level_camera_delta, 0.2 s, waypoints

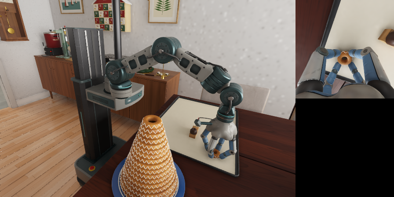R 303 455 487, 0 100 0, 74 0 67, 40, tips 0 -30 158, 29 0 158, 0 30 158, -30 0 158. Base. Camera 478, 2 41 91, 100 -4 0

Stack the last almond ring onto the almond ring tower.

R500500500500500500485t500502499i495500497m500495497r503500498 B500500500
